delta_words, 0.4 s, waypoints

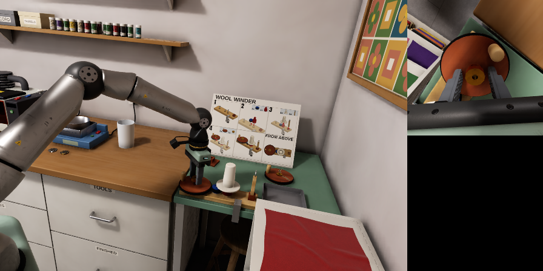R 13 500 841, 0 100 0, -46 0 89, 40. Base. Camera 1338, 3 37 93, 100 -8 0

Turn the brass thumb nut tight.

R right 0 ccw 7 B500500500
